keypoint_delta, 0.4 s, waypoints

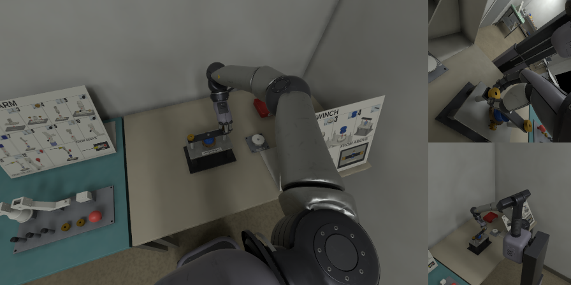R 43 573 431, 0 100 0, 23 0 -97, 18, tips 13 23 104, 20 54 105, 6 53 105, -8 34 49. Base. Head -24 57. Camera 743, 0 84 54, 100 0 0

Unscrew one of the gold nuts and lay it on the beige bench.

R500499501486501469515501531t500516495i499492497m499492497r500501498 B500500500 E500499
